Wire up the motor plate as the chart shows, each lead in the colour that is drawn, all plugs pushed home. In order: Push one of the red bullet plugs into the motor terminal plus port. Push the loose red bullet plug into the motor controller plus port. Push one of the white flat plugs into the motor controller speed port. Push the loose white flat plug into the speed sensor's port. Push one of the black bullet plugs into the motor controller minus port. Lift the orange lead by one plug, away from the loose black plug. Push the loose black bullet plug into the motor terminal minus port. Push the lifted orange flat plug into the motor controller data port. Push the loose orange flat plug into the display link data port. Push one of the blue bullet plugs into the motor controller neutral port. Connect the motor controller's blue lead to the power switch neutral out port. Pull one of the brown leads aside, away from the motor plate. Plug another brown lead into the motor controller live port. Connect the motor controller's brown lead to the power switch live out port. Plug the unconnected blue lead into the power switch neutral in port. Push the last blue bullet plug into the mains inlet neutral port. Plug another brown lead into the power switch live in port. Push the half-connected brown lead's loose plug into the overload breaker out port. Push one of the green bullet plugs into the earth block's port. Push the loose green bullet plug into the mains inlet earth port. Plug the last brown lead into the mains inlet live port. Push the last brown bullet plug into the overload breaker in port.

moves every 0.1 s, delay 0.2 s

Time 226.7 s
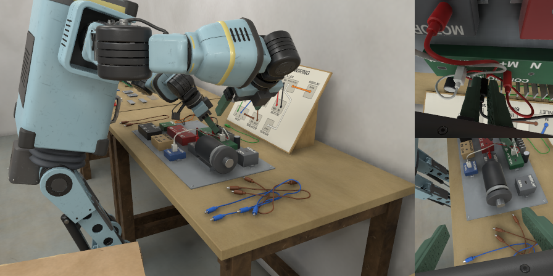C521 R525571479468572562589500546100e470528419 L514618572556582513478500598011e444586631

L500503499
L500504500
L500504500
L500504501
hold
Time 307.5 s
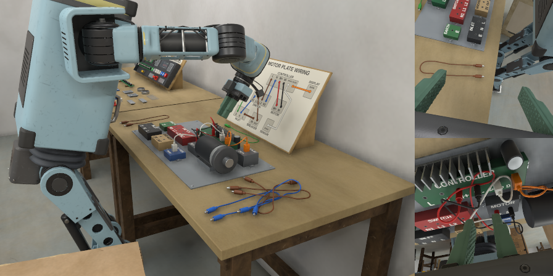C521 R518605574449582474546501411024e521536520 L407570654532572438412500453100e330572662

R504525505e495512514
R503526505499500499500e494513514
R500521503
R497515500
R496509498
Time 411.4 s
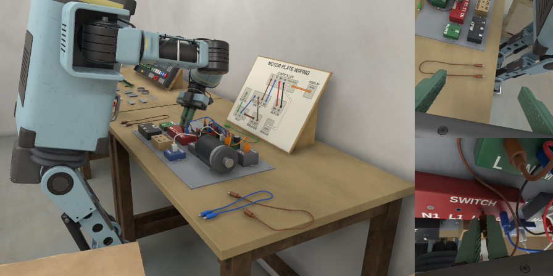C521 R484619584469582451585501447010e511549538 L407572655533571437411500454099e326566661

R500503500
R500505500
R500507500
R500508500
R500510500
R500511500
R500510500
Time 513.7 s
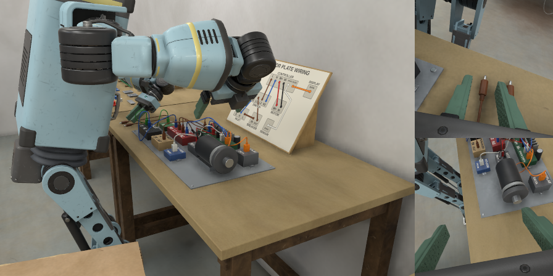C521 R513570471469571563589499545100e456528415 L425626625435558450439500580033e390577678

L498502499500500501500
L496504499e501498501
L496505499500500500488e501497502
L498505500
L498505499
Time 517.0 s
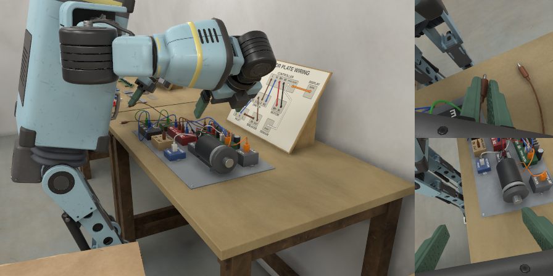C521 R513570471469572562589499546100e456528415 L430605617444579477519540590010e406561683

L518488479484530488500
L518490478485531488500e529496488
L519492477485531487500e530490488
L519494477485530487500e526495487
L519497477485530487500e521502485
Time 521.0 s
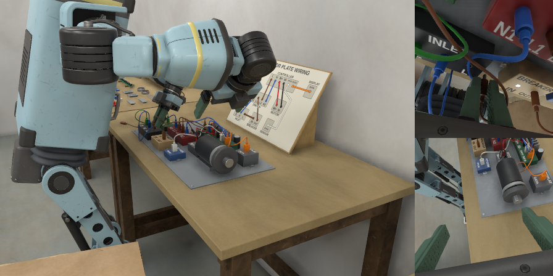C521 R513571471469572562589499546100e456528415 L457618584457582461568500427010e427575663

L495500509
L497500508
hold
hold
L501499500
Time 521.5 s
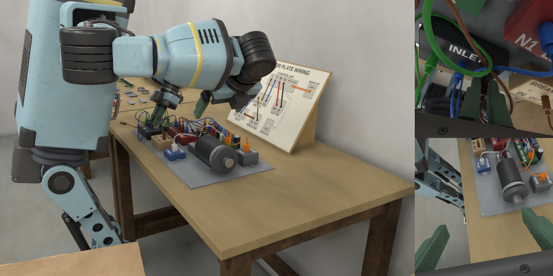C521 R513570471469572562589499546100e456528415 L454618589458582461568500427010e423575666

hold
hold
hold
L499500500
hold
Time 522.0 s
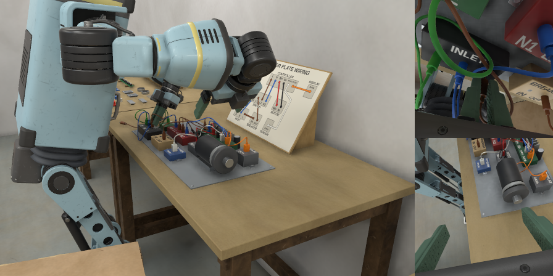C521 R513570471469572562589499546100e456528415 L454618589457582461568500427010e423574666

L499501500
L500502500
L500503500
L500503500
L500503500
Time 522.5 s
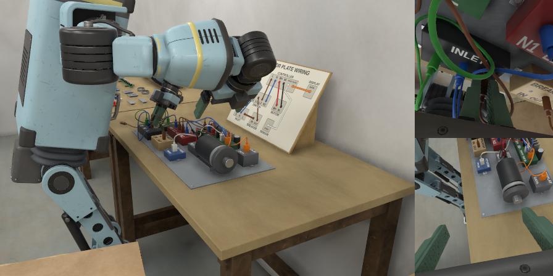C521 R513571471469572562589499546100e456528415 L454619589457582461568500427010e423575666

L499504500
hold
hold
hold
L499503500
L499505500
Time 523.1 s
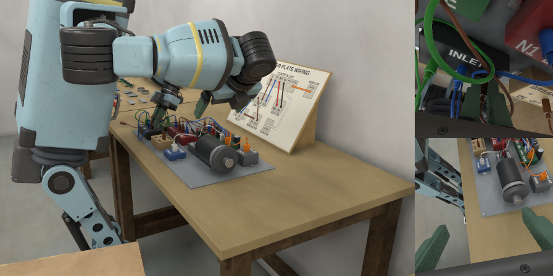C521 R513571471469572562589499546100e456528415 L454620589458582461568500427010e423575666

L499507501
L499509501
L499510501
L499512501
L499510501
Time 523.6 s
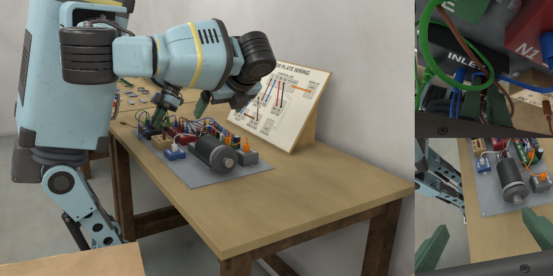C521 R513571471469572562589499546100e456528415 L454621589457581460568500427010e423576666

L499513501
L499515501
L500500500501500500500
hold
L500499500501500499500
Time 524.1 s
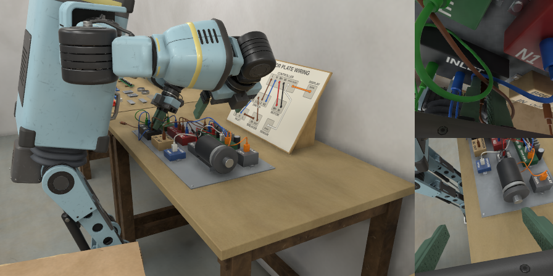C521 R512571471468572562589499546100e456528415 L454622589456580460568500427010e423576666

hold
hold
hold
L500499500501500499511
hold
hold
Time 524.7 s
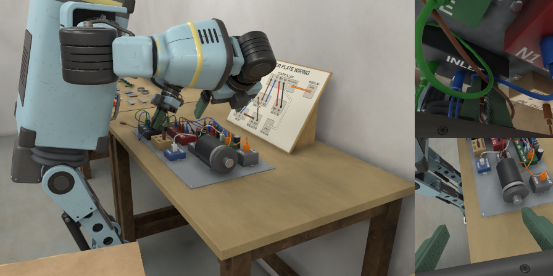C521 R513570471469572562589499546100e456528415 L454622589457581461568500427010e423576666

hold
hold
hold
L500495501
L504479504
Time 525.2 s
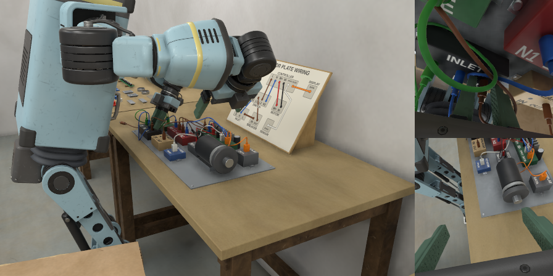C521 R513570471469572562589499546100e456528415 L454621589458582461568500427021e423576666

L508462507500499501512
L509449509501497502500
L507443510504493505500
L501442512509484511500e510468511
L493447516513476517500e502467515
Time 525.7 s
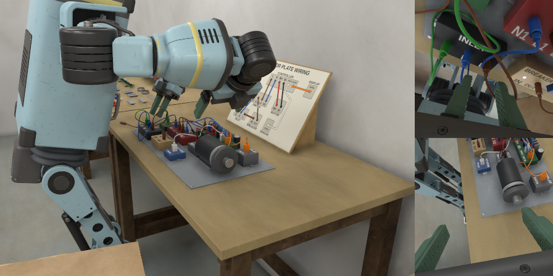C521 R513570472469572562589499546100e456528415 L457607592458582461569501428033e425570668

L483456521513472519500e488472520
L474467526513471518500
L466480531515471515500
L462491533518472512500
L460505533522474508500
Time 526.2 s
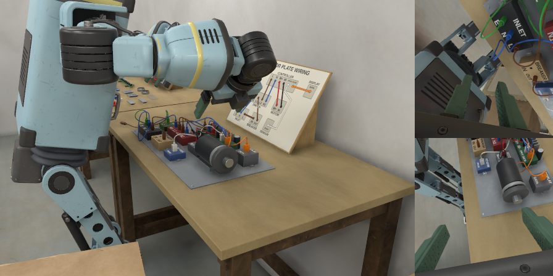C521 R513571471469572562589499546100e456528415 L451581602453578459588536467033e422554678

L462517531526478504500
L468525526531483502500
L475529520533487501500e499495501
L481531514534489502500e519493496
L485531511534489504500e535489490
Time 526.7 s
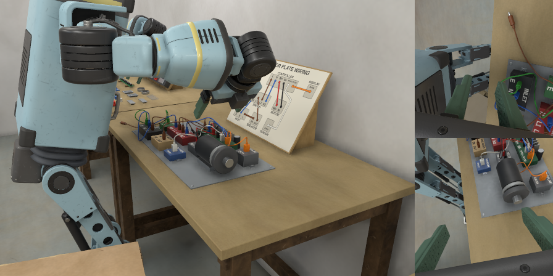C521 R512570472469572562589499546100e456528415 L429587620460590482584544533033e401546688

L488531509534490506500e548487484
L491532507533489508500e556488476
L493533506533488510500e559494468
L493534505531488512500e556499462
L494537504527488512500e543512463
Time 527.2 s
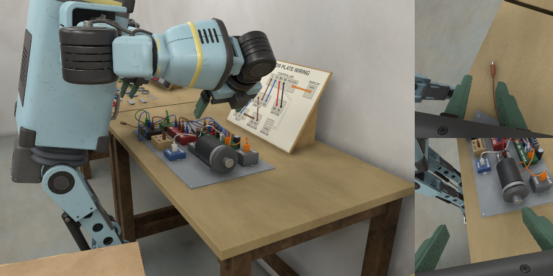C521 R513570472469572562589499546100e456528415 L423602625452584525572521566033e421541682

L495537504521489510500e525525472
L493535505511494505500e509527485
L493528505
L496514502
L499504500
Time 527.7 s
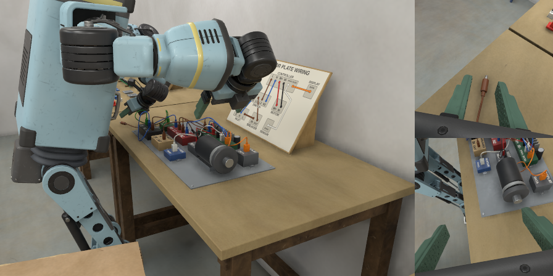C521 R513571471468572562589499546100e456528415 L419622628431556546555499584033e440549665

hold
hold
hold
L499502502498500498500
L498503504497501496500
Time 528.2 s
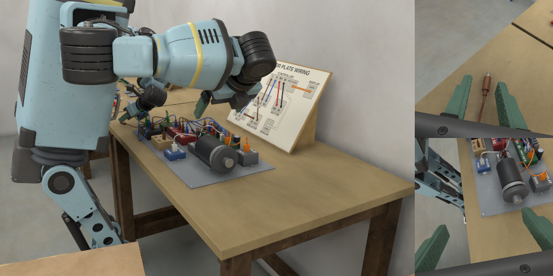C521 R513570471469572562589499546100e456528415 L418625628432557546555499583033e439551665

L498503504497501496500
L499503504496501496487
L499504504496501495500
L498505503497501496500
L497505502497501496500
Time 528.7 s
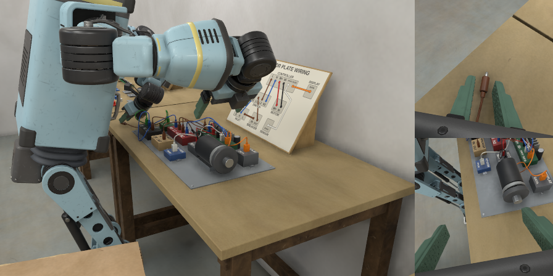C521 R513571471469572562589499546100e456528415 L418627630437564543556500583020e436550669

L497504502497501496500
L498504502497501497500
L499505501
L500506500
L500506500
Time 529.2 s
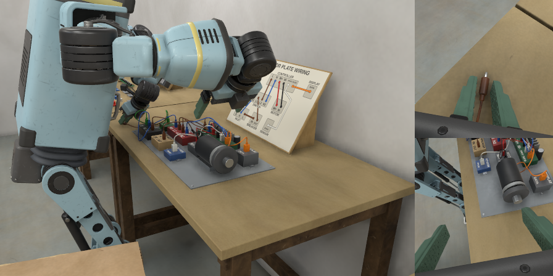C521 R513570472469572562589499546100e456528415 L416630632442571540558501582020e432549672

L500500500
hold
hold
hold
hold
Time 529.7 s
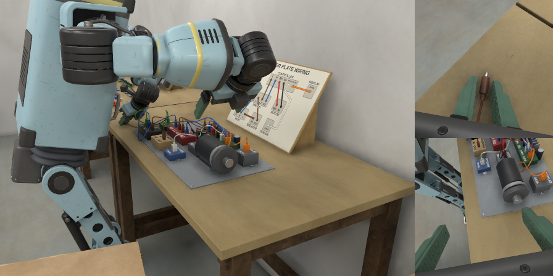C521 R513571472469572562589499546100e456528415 L416630631442570541558501582020e432550672

hold
L500500500500500500480
hold
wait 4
L505486498498502499500
L511472495494504498500
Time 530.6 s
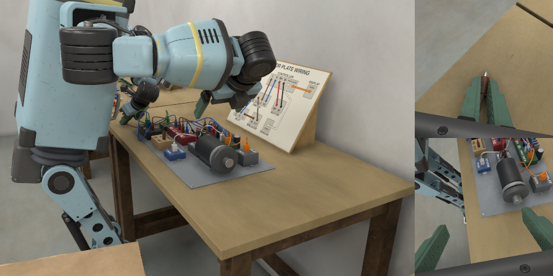C521 R513570471469572562589499546100e456528415 L416630632442570541558501582010e432550672

L520462491487507497500
L527458488480510497500
L534457486476512497500
L538459485474513498500
L542462484473513498500
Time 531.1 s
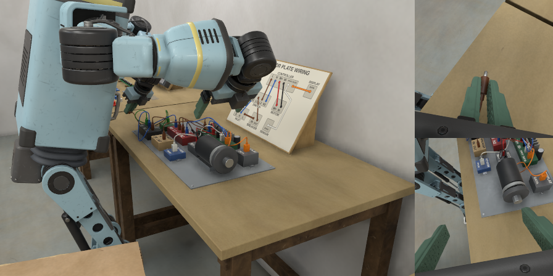C521 R513570471469572562589499546100e456528415 L426613627450582530568516571010e428535678

L544466482472512497500
L543471476473511496500e501493499
L541477469474511495500e509499494
L537485460476511493500e515507490
L532493454477511491500e517514488
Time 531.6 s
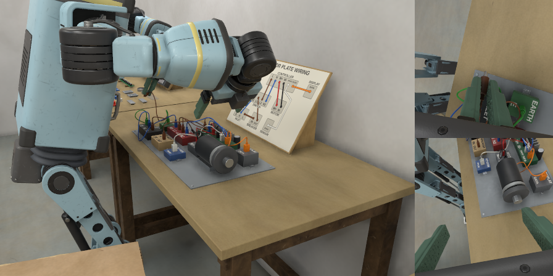C521 R513570472469572562589499546100e456528415 L447595618457590499582539542010e426529679

L526498449477511489500e516518488
L521500446477511487500e513521489
L513498444477511485500e510522490
L505499444476511484500e506525492
L498515453476512485500
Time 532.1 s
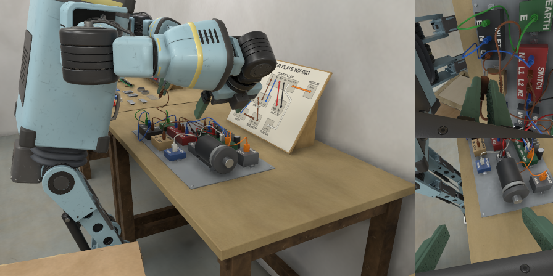C521 R513571472469572562589499546100e456528415 L463591592469589467594534505010e434536673

L495533466478513487500
L496545482481511490500
L497549495485509492500
L498543500492505495500
L498532500e493516496
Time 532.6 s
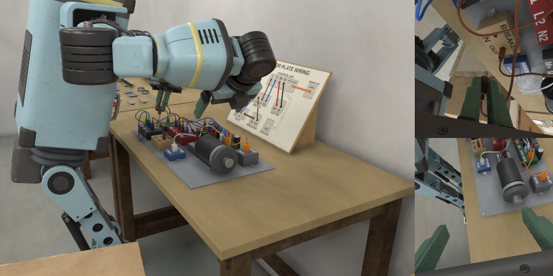C521 R513570471469572562589499546100e456528415 L463602571479575438596506474010e432557670

L499518500500500500500e498505498
hold
hold
hold
L501501500
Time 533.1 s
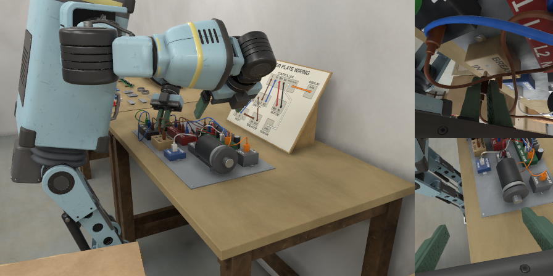C521 R513571471469572562589499546100e456528415 L463616571479571433595500470010e428566669

L502502500
L501503500
L500503500
L500504500
L500504500
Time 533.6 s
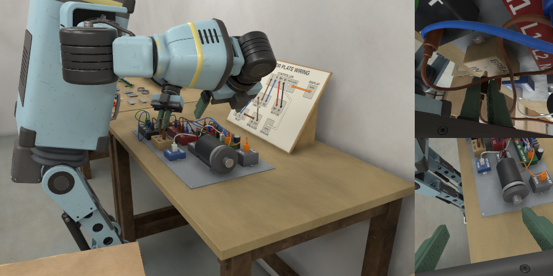C521 R513571471469572562589499546100e456528415 L463617571479571433595500470010e428566668

L500503500
L500503500
hold
hold
hold
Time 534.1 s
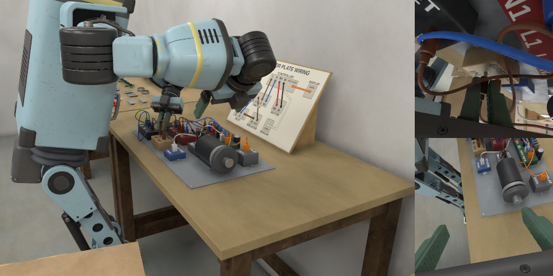C521 R513570471469572562589499546100e456528415 L463618571479571433595500470010e428567668

L500503500
L500505500
L500507500
L500508500
L500510500
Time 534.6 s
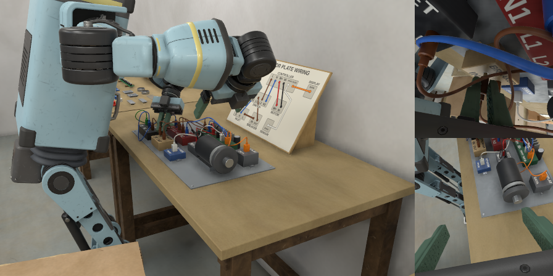C521 R512570472469572562589499546100e456528415 L463619571479571432595500470010e428567668

L500511500
L499511500
L499512500
L499514500
L500500500501500500500
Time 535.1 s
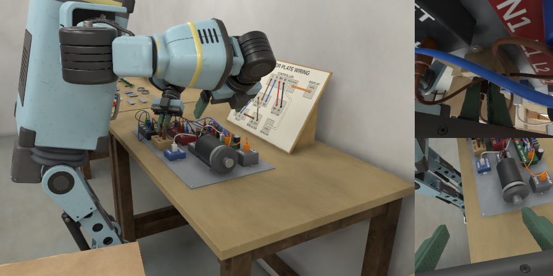C521 R512570472469572562589499546100e456528415 L463620571479570431595499470010e427569668

L500500500502500500500
hold
hold
hold
hold
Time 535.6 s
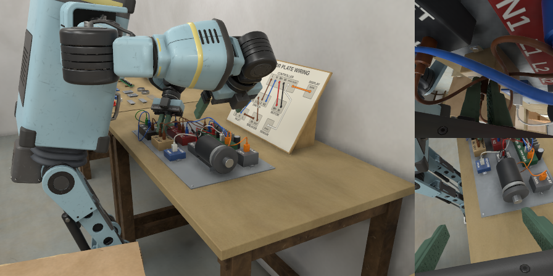C521 R513570471469572562589499546100e456528415 L463620570479570432595500470010e427569668

L500501500501500500511
hold
hold
hold
L500496501
L501483505
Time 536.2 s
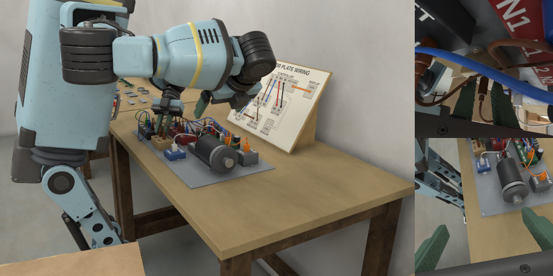C521 R513570471469572562589499546100e456528415 L463620571479571433595500470021e427569667

L503468511500500500515
L505456515e499475513
L506450516e500471514
L506449515e499473512
L504455514e498478510
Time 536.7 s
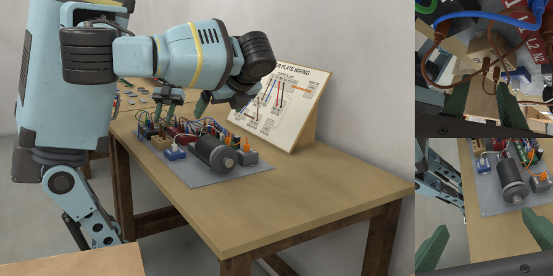C521 R513570472469572562589499546100e456528415 L465608575479571433595500470036e427562671

L504465512e498482507
L503476509e499488505
L502488504
L500497501
hold
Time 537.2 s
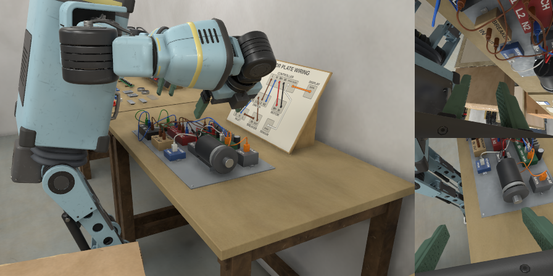C521 R513570472469572562589499546100e456528415 L467586582479571433595500470036e426550676

hold
hold
hold
hold
hold
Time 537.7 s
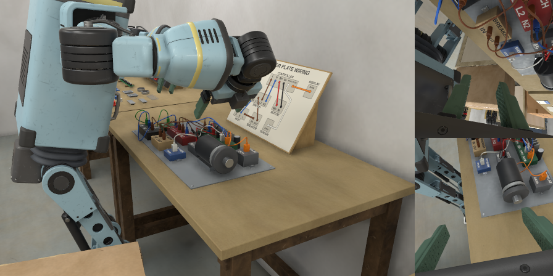C521 R513570471469572562589499546100e456528415 L467585582479571433595500470036e426550676

hold
hold
hold
hold
hold
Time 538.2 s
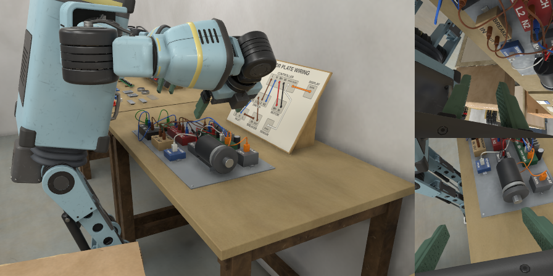C521 R513570471469572562589499546100e456528415 L467585582479571433595500470036e426550676

done
